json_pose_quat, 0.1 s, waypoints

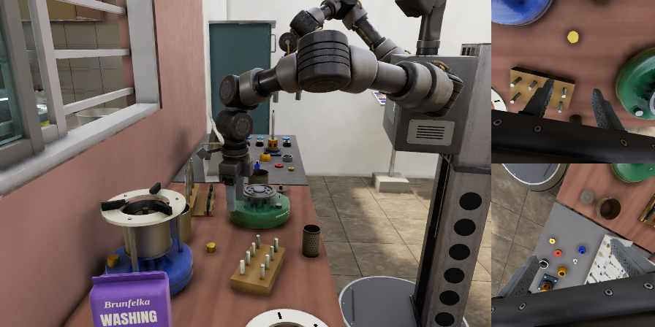R 500 -133 353, 0 0 -100, 62 78 0, 110. L 546 432 154, -1 0 -100, -5 -100 1, 58. Base. Camera 299 1251 542, 24 -92 -31, -97 -26 0
{"right": {"position": [0.500, -0.133, 0.353], "rotation": [0.002, 0.328, 0.945, 0.001], "gripper": 0.110}, "left": {"position": [0.546, 0.432, 0.154], "rotation": [0.002, 1.000, -0.026, -0.003], "gripper": 0.058}, "base": [0.000, 0.000, 0.000]}

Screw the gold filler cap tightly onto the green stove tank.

{"right": {"position": [0.500, -0.133, 0.352]}, "left": {"position": [0.588, 0.444, 0.093], "rotation": [0.004, 1.000, -0.025, -0.003], "gripper": 0.038}}
